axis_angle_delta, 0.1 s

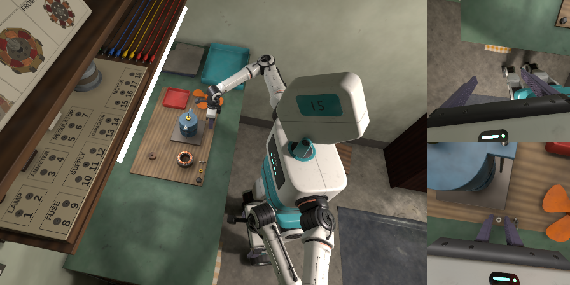R 337 -447 865, 0 0 -100, -26 -97 0, 32. L 272 240 1080, 0 0 -100, 0 -100 0, 128. Base. Camera 484 462 2103, -10 -53 -84, -99 9 6

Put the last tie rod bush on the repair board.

right position: 0.0 0.0 0.8; rotation: 0.82 0.52 0.25 0.1
base: 0.0 0.0 0.0
